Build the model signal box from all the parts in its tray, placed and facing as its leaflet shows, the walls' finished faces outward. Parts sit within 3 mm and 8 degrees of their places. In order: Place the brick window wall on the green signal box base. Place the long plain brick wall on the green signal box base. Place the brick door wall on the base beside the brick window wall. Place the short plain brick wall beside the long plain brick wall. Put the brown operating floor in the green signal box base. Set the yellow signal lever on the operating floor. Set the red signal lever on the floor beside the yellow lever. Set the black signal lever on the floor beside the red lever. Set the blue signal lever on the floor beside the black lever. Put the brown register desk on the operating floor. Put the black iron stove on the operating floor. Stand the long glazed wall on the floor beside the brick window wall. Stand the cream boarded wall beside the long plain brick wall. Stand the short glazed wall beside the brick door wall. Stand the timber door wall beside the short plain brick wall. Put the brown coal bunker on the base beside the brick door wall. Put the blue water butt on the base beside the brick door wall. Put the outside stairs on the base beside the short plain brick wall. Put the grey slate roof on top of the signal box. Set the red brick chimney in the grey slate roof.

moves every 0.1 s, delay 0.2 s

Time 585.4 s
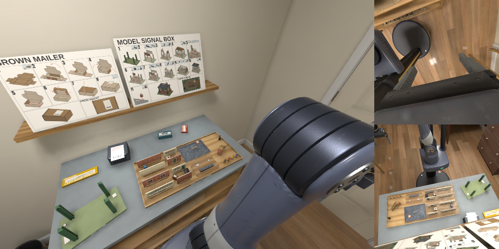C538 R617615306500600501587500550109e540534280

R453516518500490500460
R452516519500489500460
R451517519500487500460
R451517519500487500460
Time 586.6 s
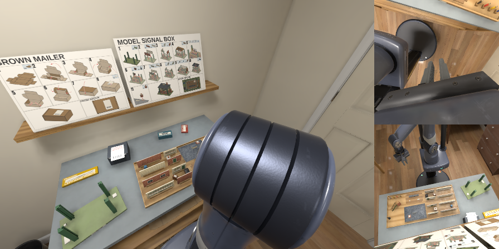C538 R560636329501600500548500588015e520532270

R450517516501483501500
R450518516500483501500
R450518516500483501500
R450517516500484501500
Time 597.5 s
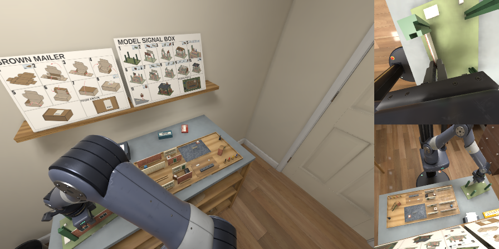C538 R402677305500600500435500576011e460558289

hold
R501493499
R502486499
R502483500
R501482501
R501479501
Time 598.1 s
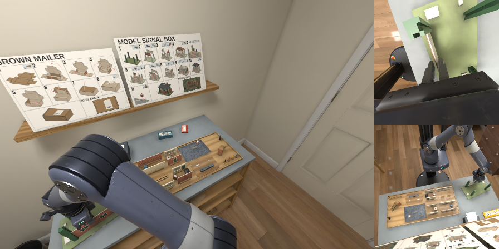C538 R402674305500600500435500576013e462557289

R502473503
R507468511
R511465521500500500503
R517473532500502500500
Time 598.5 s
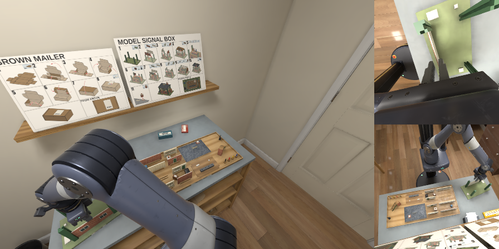C538 R403665306500600500435500576013e466553288

R522486541500504500500
R525497546500504500500
R525504547500504500500
R525507548500504500500
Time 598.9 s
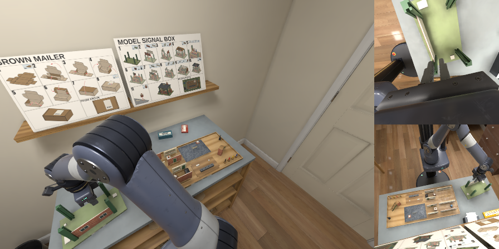C538 R409654319500600500438500578016e474548292

R526507549500504500500
R526506549500504500500
R526507549500504500500
R526507548501505500500
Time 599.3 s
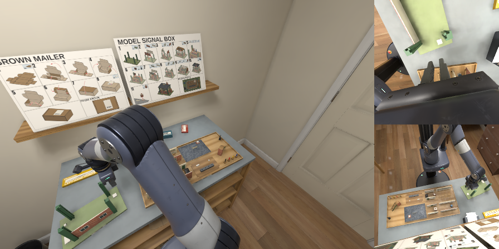C538 R420656339500600500442500582016e478549301

R526506547501505500500
R525506547501504500500
R525507548500504500500
R525507548500503500500
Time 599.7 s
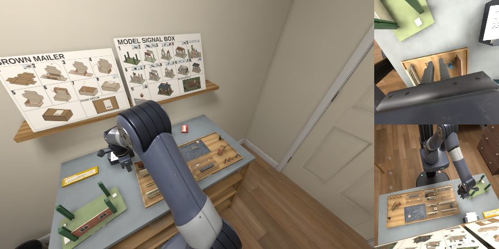C538 R431660360499600500448500585016e481552312

R525507547501503500500
R521512538501503499500
R515517527
R508518514
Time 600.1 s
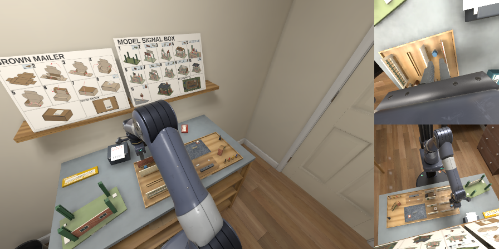C538 R442663381499600500452500588016e484558324

R504515505
R501509501
R501503500
R501500500
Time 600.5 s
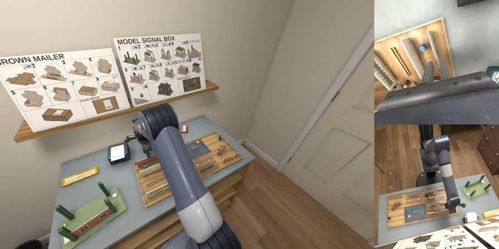C538 R446670389500600500454500589016e484564330

hold
hold
R501503499500500501500
R501507499
R502511499
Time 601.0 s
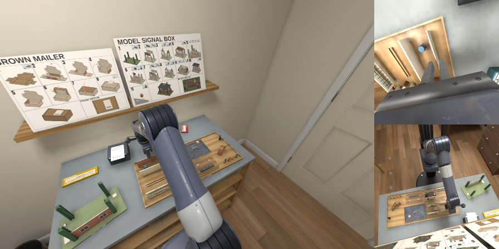C538 R446671389500600500454500589016e483564331

R501513499
R501512499
R501509499
hold
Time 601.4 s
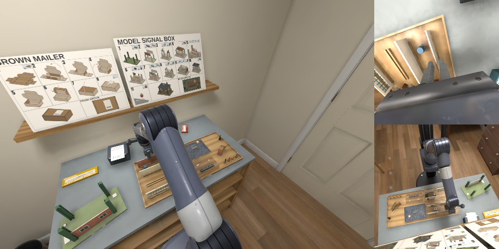C538 R446676389500600500454500589016e483566332

R501501499
hold
hold
R501499499500500500484
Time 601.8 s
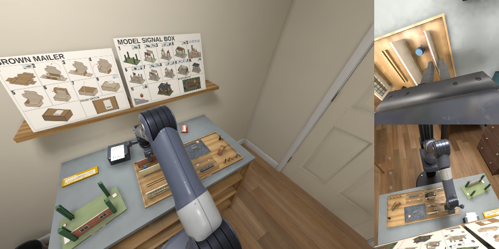C538 R446679389500600500454500589016e482567333

hold
hold
hold
hold
hold
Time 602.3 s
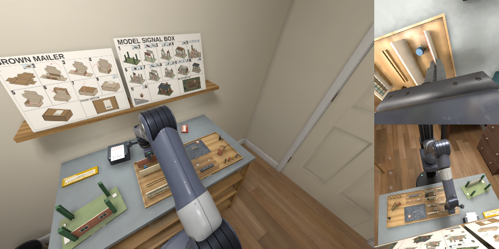C538 R446679389500600500454500589003e482567333

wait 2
R501492500
R501484500
R501482500
R500483499
R497480496
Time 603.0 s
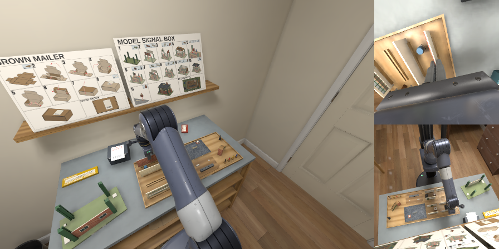C538 R446676389500600500454500589003e483566332

R494476492500501500500
R493480490500507500500
R492487489500513500500
R486489484500519500500
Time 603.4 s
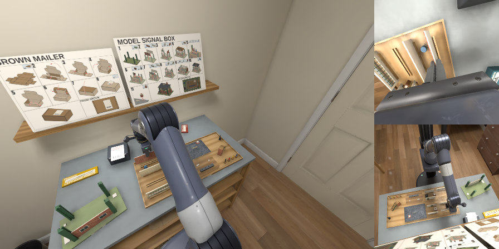C538 R445667387500600500454500589003e484562328

R480487478500525500500
R475485472500533500500
R472483467500540500500
R471482466500544500500
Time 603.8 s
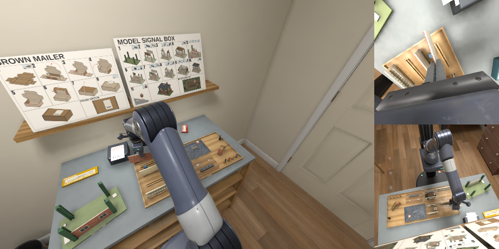C538 R438662381500600500480500598003e482559323

R472482468500545501500
R473483470500545501500
R474484471500544500500
R475485471500544500500
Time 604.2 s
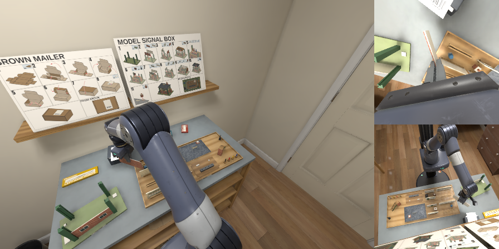C538 R426655367500600500541500591003e479555315

R474485471500545501500
R475484471500545501500
R474484471500545500500
R474484470500545500500
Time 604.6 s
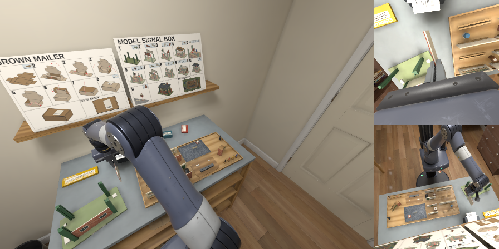C538 R414648355500600500589500546003e475554308

R473484469500545501500
R473483469500543501500
R473483469500541500500
R478487474500535500500
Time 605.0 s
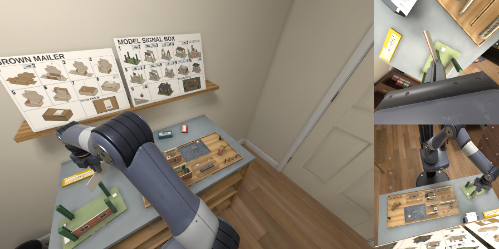C538 R402642342500600500598500481003e471554302

R483492480500529501500
R488495486500522501500
R491499489500516500500
R491509488500508500500
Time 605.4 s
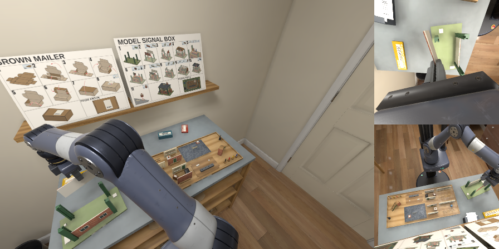C538 R392636331501600500575500434003e466556297

R490519487
R493520491
R498516497500500501500
R501509500
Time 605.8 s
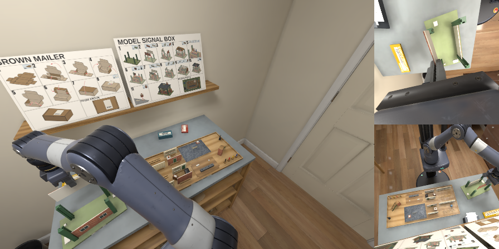C538 R387640325501600500565499424003e462558296

R502503500
hold
R501499500
hold
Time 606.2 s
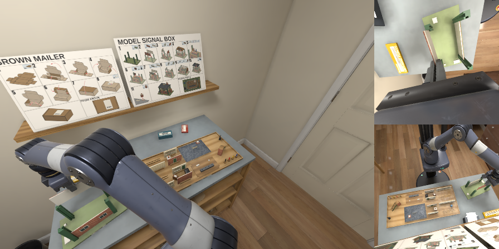C538 R386645325500600500565500424003e461560296

hold
R502499500502500498500
R502500500503500497500
R502502499
R502504499501500499500
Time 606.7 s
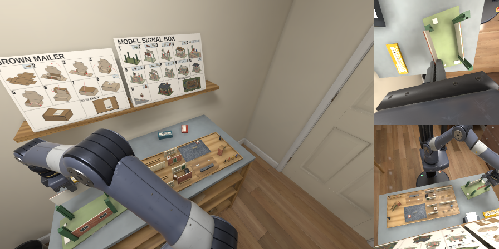C538 R386645325502600502565500424003e461560296

R501503499
R499502498500500500500
R500502499498500502500
R502504500497500504500
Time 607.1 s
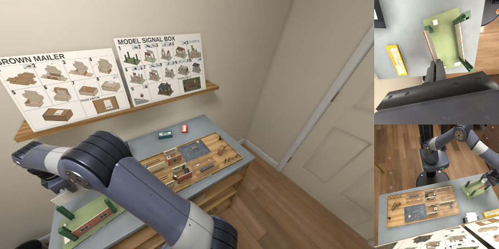C538 R386647324503600503565500424003e460561295

R503506500
R502508500499500501500
R502511501
R502513500
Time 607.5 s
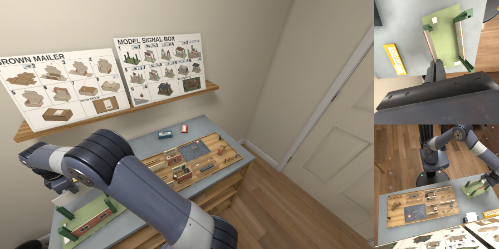C538 R386649324500600500565500424003e460560296

R501519500
R501526500
R501531500
R501533499
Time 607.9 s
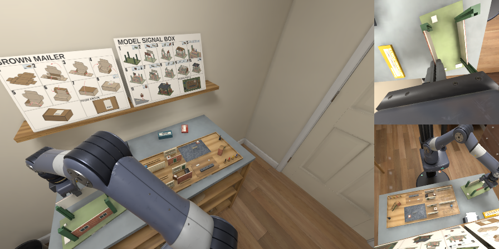C538 R386657325500600500565500424003e459562297

R501531499
R501528499
R501522499
R501514500
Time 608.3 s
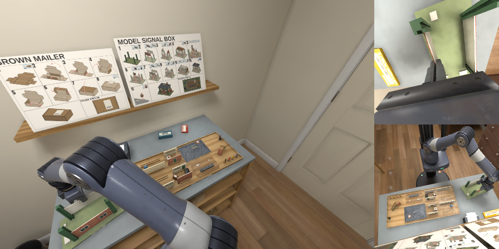C538 R386671325500600500565500424003e454568298

R501507500
hold
R501500499
hold
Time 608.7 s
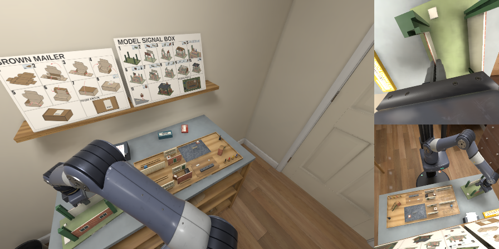C538 R386677325500600500565500424003e452571299

hold
R501499500
hold
hold
hold
R501499500500500500510
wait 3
